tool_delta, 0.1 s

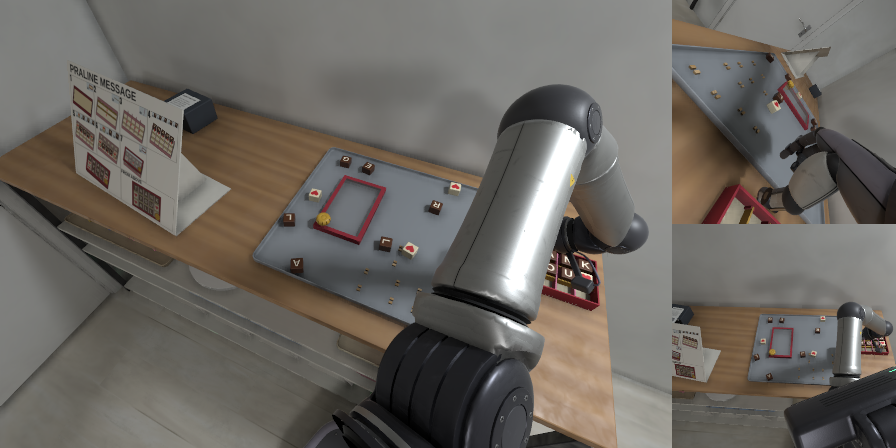R 345 561 365, -4 99 16, -86 -12 50, 28, tips 12 11 104, 13 67 105, 5 37 62, -8 34 55. Base. Head -46 52. Camera 1426, 0 78 62, 100 0 0

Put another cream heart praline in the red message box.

R512537503498507464501t500500500i500500500m500500500r500500500 B500500500
